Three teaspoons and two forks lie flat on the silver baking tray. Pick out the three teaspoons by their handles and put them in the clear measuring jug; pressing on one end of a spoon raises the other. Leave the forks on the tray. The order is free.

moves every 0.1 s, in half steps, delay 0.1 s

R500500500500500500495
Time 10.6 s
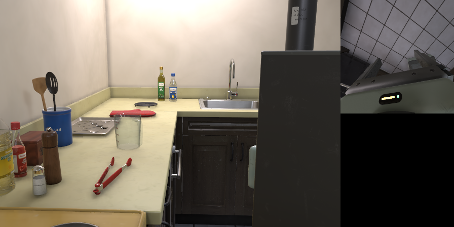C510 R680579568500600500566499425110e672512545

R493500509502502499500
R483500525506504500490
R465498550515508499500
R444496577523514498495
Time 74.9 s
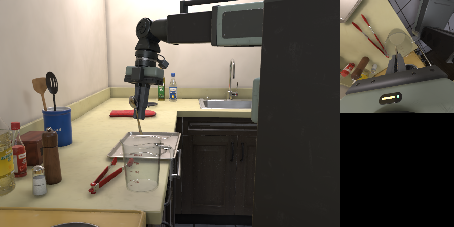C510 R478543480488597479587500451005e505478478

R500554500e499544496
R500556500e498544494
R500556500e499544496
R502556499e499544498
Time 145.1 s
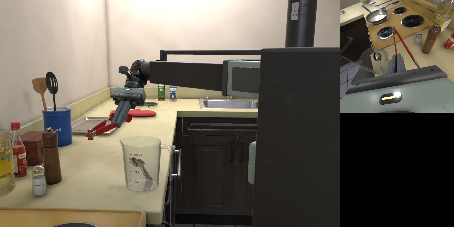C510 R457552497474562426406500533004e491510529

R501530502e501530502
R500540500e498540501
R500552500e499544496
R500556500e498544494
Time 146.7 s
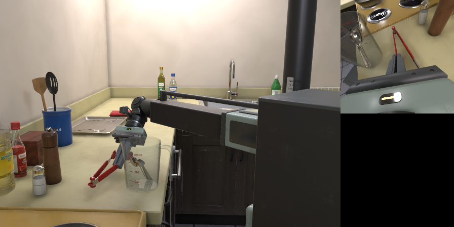C510 R457590497474563427406500533004e491548528

R503516501e501520504
hold
hold
R500500500500500500522
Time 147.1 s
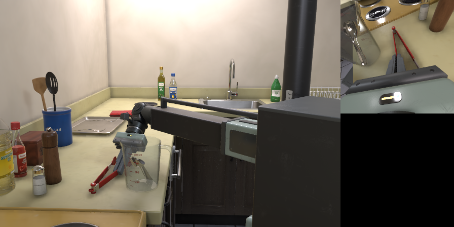C510 R457593498474562426406500534004e492551529

hold
hold
hold
R500500500
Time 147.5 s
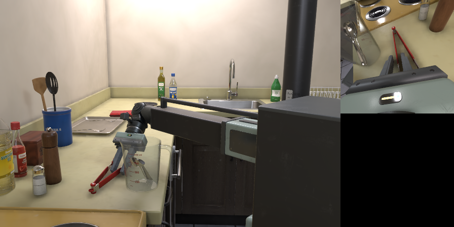C510 R457593498474562426406500534026e492551529

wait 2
R500496500
R500488500e500490500
R500476500e500474500
R500462500e500464500
R500450500e501458504
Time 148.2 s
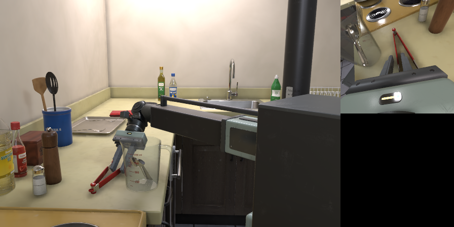C510 R457589497474562426406500534026e491546529

R500442500e502456506
R502444499e502456506
R500450500e501456502
R500450500e501456502
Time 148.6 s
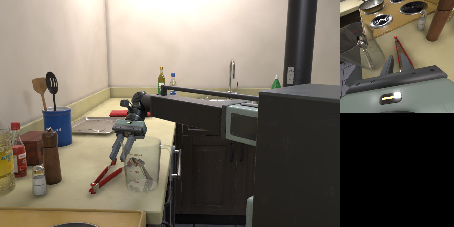C510 R457580498473561425406500534026e492539529

R500450500e500456500
R500450500e501456502
R500450500e501456502
R500450500e501456502
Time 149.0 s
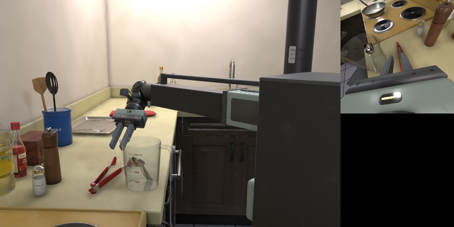C510 R457568498473561425406500534026e492526529

R500450500e501456502
R500450500e500456500
R500452500e500456500
R500460500e499456496
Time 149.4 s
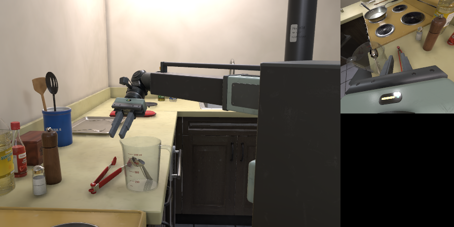C510 R457560498473561425406500534026e492519529

R500474500e499468496
R500488500e499486498
hold
hold
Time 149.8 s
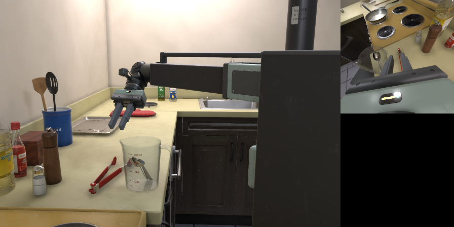C510 R457554498474562426406500534026e491512529

hold
hold
R504498501498508494500
R507496502493518486500
R513494506487534475500
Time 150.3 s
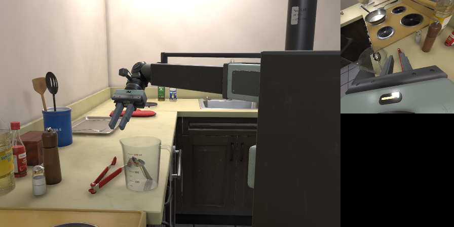C510 R458553498472562426408506539026e493512529

R517492507480548467500
R519490506476556462500
R520490508473558461500
R520492508472558461500
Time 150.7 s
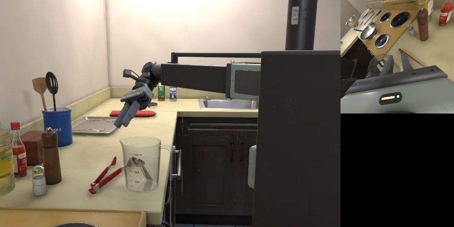C510 R462552499460559430436536568026e504512527

R519492506469558460500
R518492504467558461500
R518494504466558463500
R515494501466556463500
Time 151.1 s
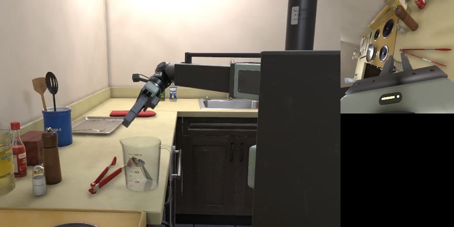C510 R466550501447557437483566573026e516512523

R515494499465556466500
R513496500463558466500
R512496498461558467500
R509498495459556468500
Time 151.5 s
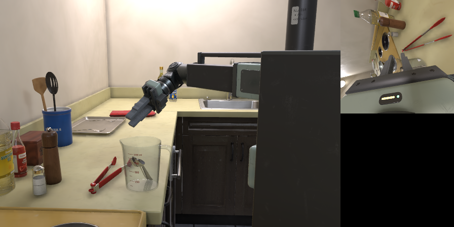C510 R468550500438556445525580554026e523512518

R509498495460556470500
R508500493458558472500
R508500493457558473514
R507500491455556475500
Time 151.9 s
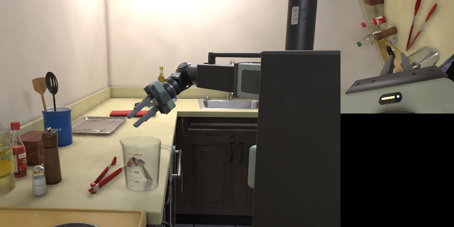C510 R470549499429556457558581510026e531512509

R508500493453556476500
R509502490454556478500
R509502490453556480500
R509502488453558480500
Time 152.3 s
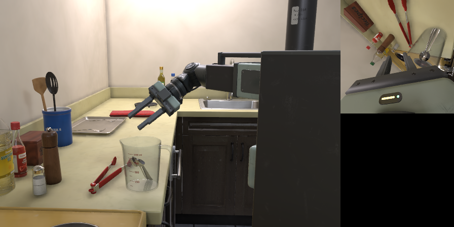C510 R472550497423556471563561452040e538512496

R507504489452558483500
R509504488450556486500
R509504488451554487500
R507504489456550490500
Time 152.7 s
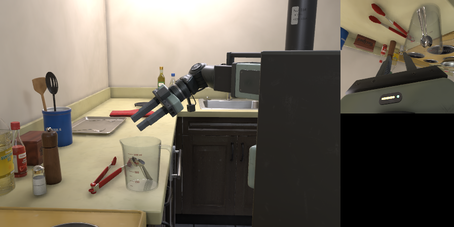C510 R474551495420558484539529412040e542512486

R505504490463544492500
R504504492473532495500
R502502495482520496500
hold
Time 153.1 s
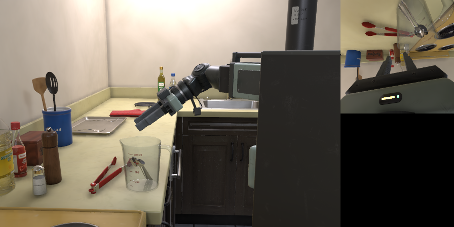C510 R475551493419559491517509402040e544512480

R502500499
hold
hold
R500504500497504497500
R502510499494510494500
